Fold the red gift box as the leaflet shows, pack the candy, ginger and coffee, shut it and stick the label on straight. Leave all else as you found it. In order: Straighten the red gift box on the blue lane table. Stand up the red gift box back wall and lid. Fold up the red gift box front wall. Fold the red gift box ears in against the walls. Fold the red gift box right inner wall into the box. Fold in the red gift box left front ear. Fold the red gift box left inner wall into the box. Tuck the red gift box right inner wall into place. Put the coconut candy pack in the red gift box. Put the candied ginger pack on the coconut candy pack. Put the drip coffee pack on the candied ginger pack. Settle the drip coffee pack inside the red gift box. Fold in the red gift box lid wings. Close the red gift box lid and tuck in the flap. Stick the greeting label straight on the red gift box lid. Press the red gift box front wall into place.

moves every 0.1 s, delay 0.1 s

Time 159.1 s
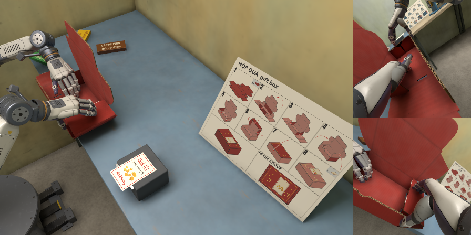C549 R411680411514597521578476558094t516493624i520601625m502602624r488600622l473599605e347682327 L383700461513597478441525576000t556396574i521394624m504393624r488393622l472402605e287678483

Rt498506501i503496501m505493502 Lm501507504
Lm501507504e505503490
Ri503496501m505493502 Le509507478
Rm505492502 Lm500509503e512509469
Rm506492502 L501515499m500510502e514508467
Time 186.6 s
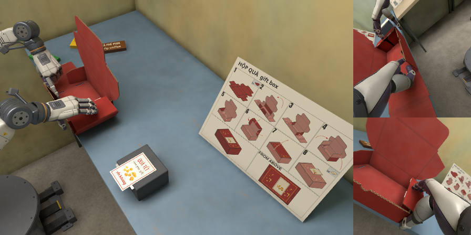C549 R411681412517595525576471558096t515489623i521600625m504605625r488606621l472603603e336666323 L369695468496600508437492577000t535418586i531358599m506460564r490462559l478462555e281664475

L497501493t502499500i500496494e494501504
L497501491i495495494e494500507
L498501494i490495494e495499506
Lt499500499i489495493
Ri501490502 L500500508499497501500t497502499i494497495
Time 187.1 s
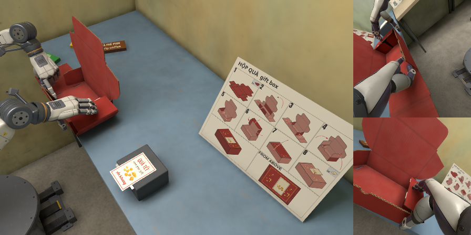C549 R411681412517595525576471558096t515489623i520600625m504606625r488606621l472603603e336666323 L367695465496600508436492577000t537417586i525353593m506460564r490462559l478462555e278665476

L498497518498491502500t498504501i502501500
Rm500496501 L489496528498485500500t498501499i507501502
L477497531498480498500t501499500
L464499524497474495500t502497500
L456500514495469493500i501500501e433515475
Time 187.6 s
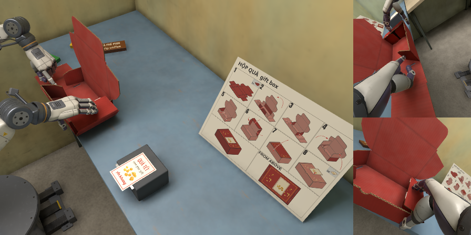C549 R411681412517595525576471558096t515489623i520600625m505605625r488606621l472603603e336666323 L360693475496600504421495561000t535418585i527354594m506460564r490462559l478462555e271666478

Ri501490502 L453510505493470485500t502499501
L455522500492475477500i500502502
Rm499496501 L458530497492479471500i500502502
L462532496492480470500t501500500
L473524499495485479500
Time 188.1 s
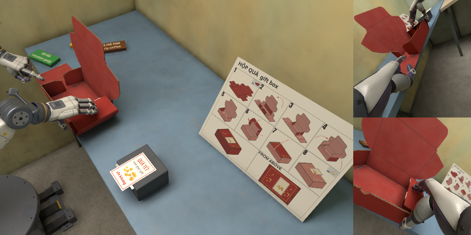C549 R411681412517595525576471558096t515489623i521600625m505606625r488606621l472603603e336666323 L339701475530595494407531520000t537417586i527356596m506460564r490462559l478462555e232669458

L488514501498492490500
hold
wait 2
Ri501489502
hold
Rm498496501 L502501501
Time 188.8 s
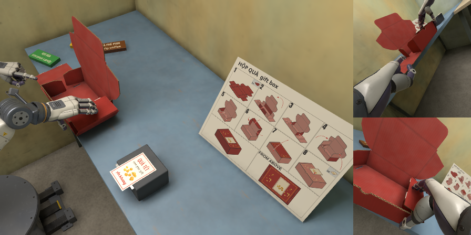C549 R411681412517595525576471558096t515489623i521600625m504605625r488606621l472603603e336666323 L335705475544590495411544509000t538417586i527357597m506460564r490462559l478462555e219665449

hold
hold
Ri501489503
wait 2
Ri501490502
Rm500496501
hold
Ri501491502
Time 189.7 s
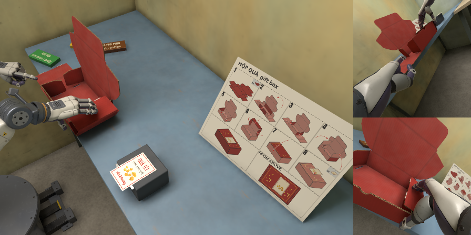C549 R411681412517595525576471558096t515489623i521600626m504605625r488606621l472603603e336666323 L335705475544590495411544509000t538417586i527357597m506460564r490462559l478462555e219665449

hold
hold
Ri501490502m500496501
hold
hold
Rm501496501
hold
hold
hold
Ri500490502
hold
hold
hold
hold
hold
hold
Ri499490502
hold
hold
hold
hold
hold
Rm501495501
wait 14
Rm501496501
hold
hold
hold
Rm502496501
hold
hold
hold
hold
hold
hold
hold
hold
hold
hold
Rm501496500
hold
hold
hold
Rm501496501
hold
hold
hold
hold
hold
hold
Rm501496502
hold
hold
hold
hold
hold
L487513493497496500500
L475526487493493499500e473486491
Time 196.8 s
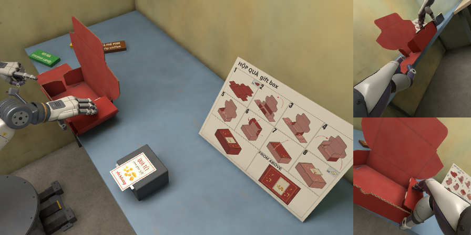C549 R411681412518595525576471558096t515489623i521600626m504605626r488606621l472603603e336666323 L335705475544590495411545509000t538417586i527356597m506460564r490462559l478462555e219665449

L477539488494492498500e477488498
L494542497497495498500e497498506
L515532510499497499500
Rm500496500 L529515518
L525495515
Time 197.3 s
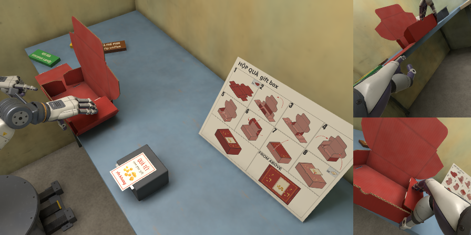C549 R411681412518595524576471558096t515489623i521600626m504605626r488606621l472603603e336666323 L331721474547588493412547498000t538417586i527357597m506460564r490462559l478462555e215663448

L513482506
L505473500499501501500
L505467497497502502500i499500500
Rm501497501 L509464496494503505500i499499499e506504498
L513463494492504507500i498498498e514507500
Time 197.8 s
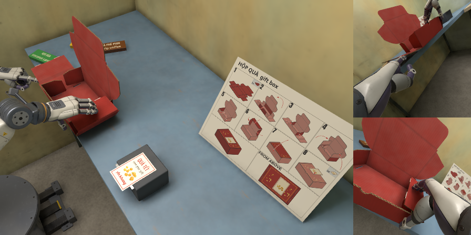C549 R411681412517595525576471558096t515489623i520601625m504605625r488606621l472603603e336666323 L336710475545589490411545498000t538417586i527358598m506460564r490462559l478462555e219665451

Ri501490502 L518465492491505508500
L521466490490506509500i500496496
L524470488489506510500i503495494
L525474486489507510500i505495494
L526479484489507510500i507497494
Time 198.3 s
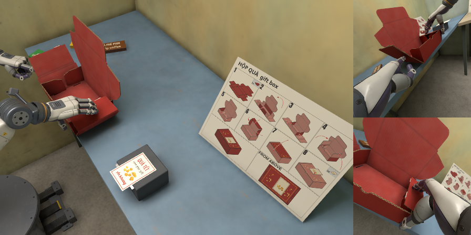C549 R411681412517595525576471558096t515489623i521601625m505605625r488606621l472603603e336666323 L344693469530591472405532500000t538417586i525355595m506460564r490462559l478462555e230669456

L525484485491507509500i507497494
L517492490494505506500
Rm499496501 Li501502502
Ri500490502 L502501500i496507509
Rm499497502 Li492505507
